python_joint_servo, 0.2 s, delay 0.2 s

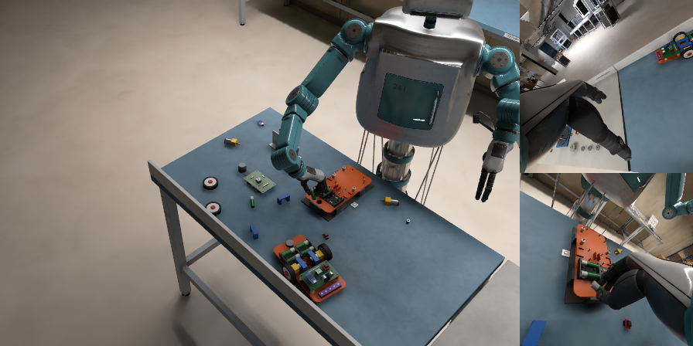R joints 49 26 -38 55 80 -100 -107, 461 -231 80, -1 3 -100, -52 85 3, 8, tips 16 37 123, 24 60 125, 6 60 125. L joints 44 38 -15 122 41 -110 32, 467 279 327, 0 0 -100, -100 0 0, 96, tips 15 12 123, 21 -106 124, 4 -106 125. Torso joints 430. Base. Camera 1696 93 1389, -66 -28 -69, -39 92 0
right.servo_j([0.858, 0.449, -0.661, 0.960, 1.396, -1.749, -1.870])
right.gripper.move(0.008)
right.move_thumb(0.016, 0.037, 0.123)
right.move_index(0.024, 0.060, 0.125)
right.move_middle(0.006, 0.060, 0.125)
left.servo_j([0.776, 0.671, -0.264, 2.129, 0.720, -1.921, 0.565])
left.gripper.move(0.096)
left.move_thumb(0.015, 0.012, 0.123)
left.move_index(0.021, -0.106, 0.124)
left.move_middle(0.004, -0.106, 0.125)
torso.move(0.430)
base.move(0.000, 0.000, 0.000)

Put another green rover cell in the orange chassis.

right.servo_j([0.929, 0.334, -0.770, 0.890, 1.352, -1.857, -2.050])
right.gripper.move(0.000)
right.move_thumb(0.017, 0.047, 0.119)
right.move_index(0.023, 0.054, 0.123)
right.move_middle(0.006, 0.056, 0.123)
left.servo_j([0.775, 0.672, -0.263, 2.129, 0.720, -1.920, 0.564])
